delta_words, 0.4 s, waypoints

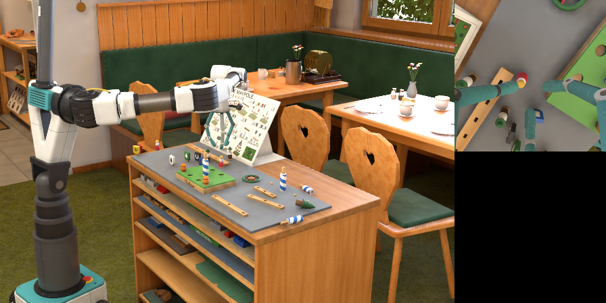R -30 750 2287, -1 100 1, -78 0 -62, 37, tips 0 -25 199, 22 13 199, -22 13 199. Base. Camera 1628, 0 32 95, 100 0 0

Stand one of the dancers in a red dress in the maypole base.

R right 3 down 44 away 19 cw 2 tipright 1t500499500i499500500m500500500 B500500500
